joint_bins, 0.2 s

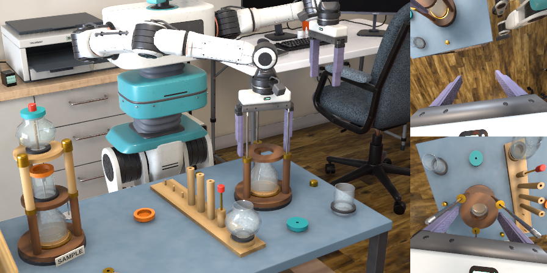R joints 103 -10 -111 48 -65 82 73, 534 65 144, 0 0 -100, -31 -95 0, 118. L joints 111 72 -89 105 -78 108 -58, 400 381 258, 0 0 -100, -100 6 0, 100. Torso joints 392. Base. Camera 1708 -757 779, -81 44 -39, 49 87 -2

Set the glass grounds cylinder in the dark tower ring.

128 128 128 128 128 129 128 246 128 127 128 126 128 127 128 200 128 128 128 128
